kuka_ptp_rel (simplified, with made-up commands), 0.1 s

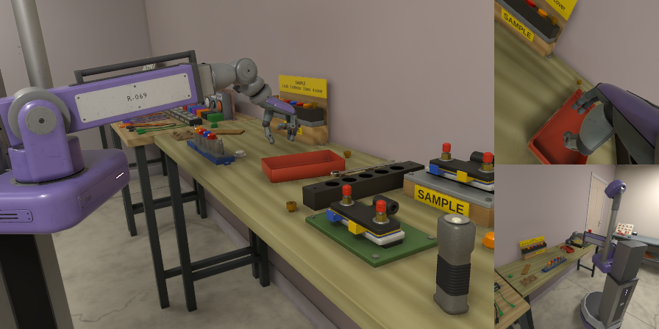R joints -39 94 18 -6 -57 10, 527 382 102, 0 1 -100, 87 50 0, 44, tips 15 18 122, 24 77 123, 7 77 123, -9 32 78, -18 32 70. Torso joints 668. Base. Camera 631 -792 387, -17 94 -29, 98 15 -8

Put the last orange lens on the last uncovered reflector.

PTP_REL {A1 2.55, A2 -0.21, A3 5.0, A4 1.81, A5 0.37, A6 -3.01}
GRIP(43.9)
